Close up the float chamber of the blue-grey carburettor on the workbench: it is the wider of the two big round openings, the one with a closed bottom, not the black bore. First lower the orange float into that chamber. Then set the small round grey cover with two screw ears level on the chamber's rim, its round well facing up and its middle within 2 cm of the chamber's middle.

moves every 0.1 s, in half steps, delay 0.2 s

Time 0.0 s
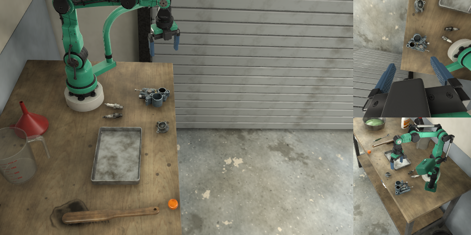C547 R499650464503600506409505460076

hold
R509506487498500498500
R524516465496498496496
R538524442494498494500
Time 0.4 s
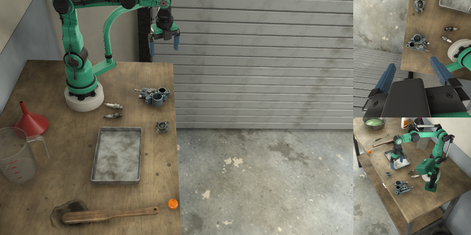C547 R500651463503600506409505460076

R543530422492498492494
R543534410490498491500
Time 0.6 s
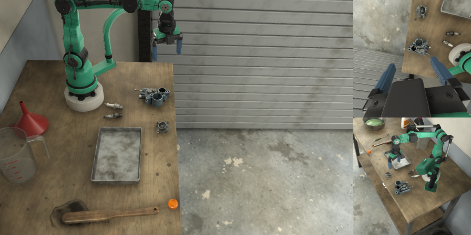C547 R504653457505600504409506459073

R540534404488498491500
R532532406488496493500
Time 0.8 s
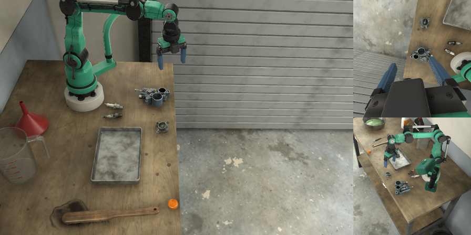C547 R509657447508600501410508458070

R526532403488496493496
R522532399488498493500
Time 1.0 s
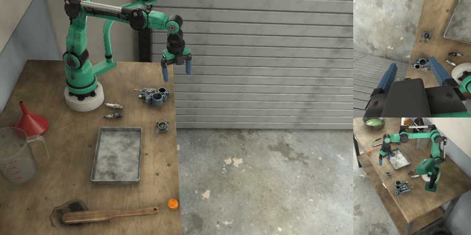C547 R512660437511599497410508457070

R516530399488498493500
R508530400488498495500
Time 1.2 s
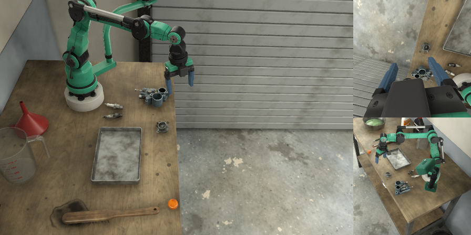C547 R515664426514599493411509455066

R502530400490498495495
R498528400490498495500
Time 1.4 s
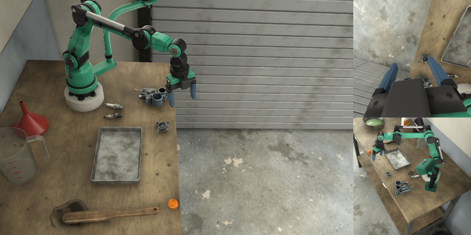C547 R516667415516598489412509454066

R492528397488498497500
R486528399488498497500
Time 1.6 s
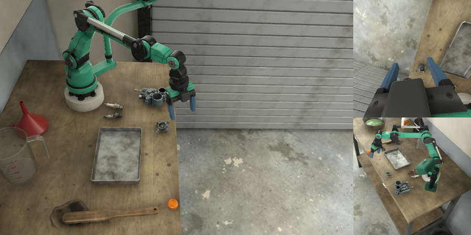C547 R516671404517597486412509453061

R484528401488498497497
R478534401488496497500
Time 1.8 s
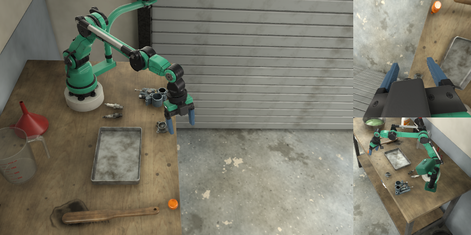C547 R514674393518597482413507452061

R476538404488494497500
R475542410488494499500
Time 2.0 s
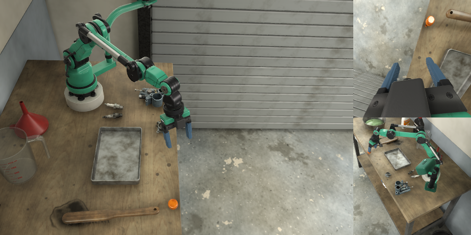C547 R512677382519596478413506451058

R475552412488492499500
R482560427488490499500
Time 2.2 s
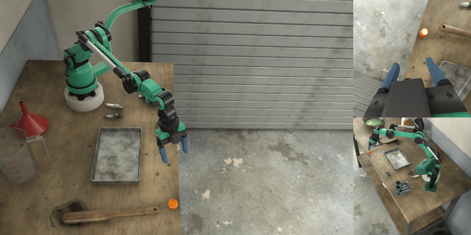C547 R509682372520594474415505448058

R491564447490488499497
R498558464492488500500
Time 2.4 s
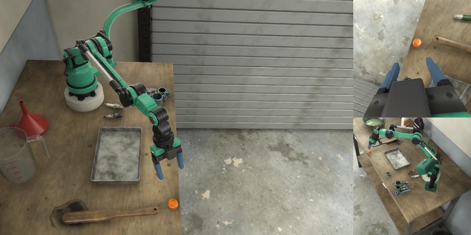C547 R507688364522593471417503445058

R503544482494490500500
R504526494496494500497
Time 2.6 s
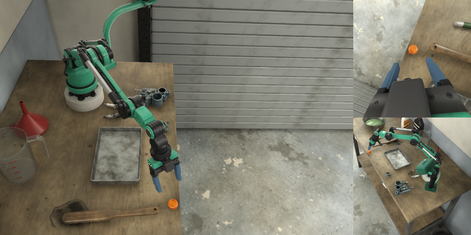C547 R507695359523592469419501441058

hold
hold
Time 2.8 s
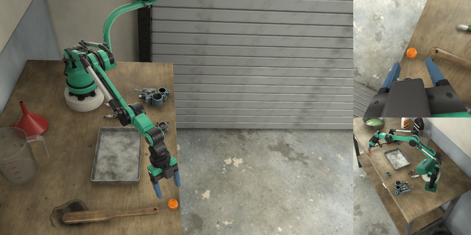C547 R507698358524592468421500439055

hold
R500500500
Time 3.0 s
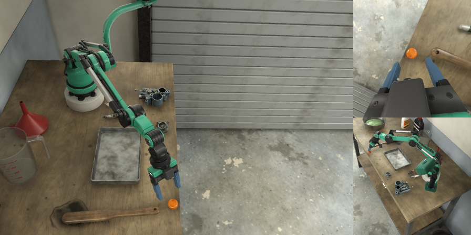C547 R507698358524592468421500439055

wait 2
R502504496504506498500
R504510492508514494496
R505514490513520489500
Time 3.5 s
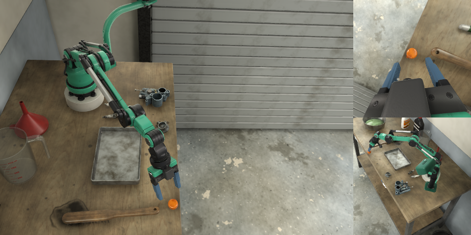C547 R507699358524592469420501440055

R505516488515524487492
R507518486515524487500
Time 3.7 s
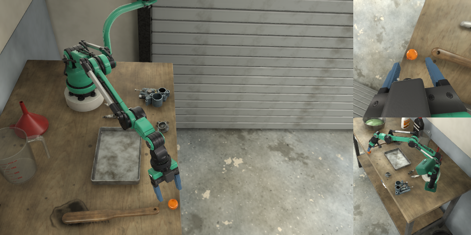C547 R508700357526592471416507446055

R507522488513522489496
R506526492510516493500
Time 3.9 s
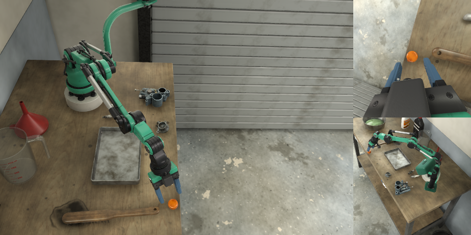C547 R509702356528593474412514455047

R506528496506510494500
R504520500
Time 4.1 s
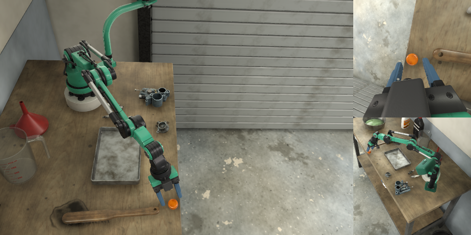C547 R509705355529593476410518461043

R502510502
hold
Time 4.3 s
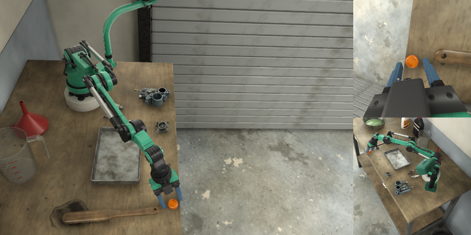C547 R510707355530593477409520463043

R500502500
hold
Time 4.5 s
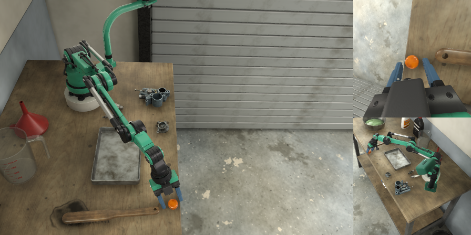C547 R510708355530593476409520463043

R500500500500500500481
hold
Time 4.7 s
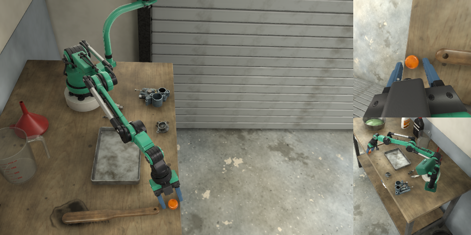C547 R510708355530593476409520463043

hold
hold
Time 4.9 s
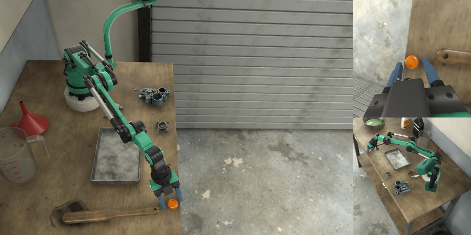C547 R510708355530593476409520463033

hold
hold
